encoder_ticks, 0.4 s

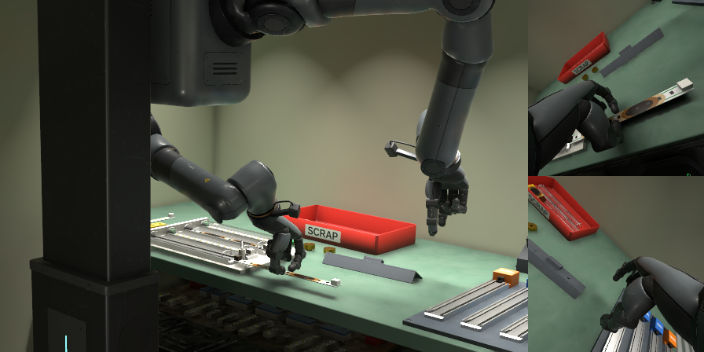R joints 61 91 -113 115 -4 -21 103, 482 -322 992, -1 0 -100, 99 16 -1, 46, tips 17 4 122, 27 89 124, 6 44 74, -13 40 67. L joints 25 14 -98 97 -11 -93 115, 291 -85 882, -2 -1 -100, -98 -19 2, 3, tips 18 -32 107, 25 -61 109, 6 -44 65, -13 -41 58. Torso joints 856. Base. Camera -889 -1035 1331, 75 64 -16, 65 -76 2
2745,3080,764,3354,2001,1812,3223,46,17,4,122,27,89,124,6,44,74,-13,40,67,2328,2207,936,3152,1919,985,3351,3,18,-32,107,25,-61,109,6,-44,65,-13,-41,58,856,0,0,2048

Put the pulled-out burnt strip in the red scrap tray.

2745,3080,764,3354,2001,1812,3222,46,17,3,122,28,88,123,6,43,74,-13,40,66,2330,2206,948,3185,1920,956,3333,0,18,-36,106,25,-57,107,6,-44,65,-13,-41,58,856,0,0,2048
